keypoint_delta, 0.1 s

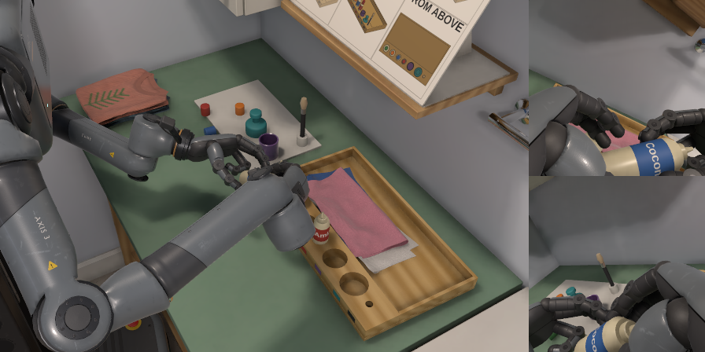R -7 811 839, -57 55 62, 74 0 68, 28, tips 16 23 124, 25 68 125, 6 67 125, -14 43 56. L -35 829 873, 63 35 -69, -74 0 -67, 57, tips 17 -10 124, 27 -83 125, 6 -83 125, -13 -40 67. Camera 991, -1 69 72, 100 1 0

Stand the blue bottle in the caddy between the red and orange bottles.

R500500500510499510489499490t502516497i499492498m500491497r500500500 L498499502t500500500i500501500m500501500r500500500
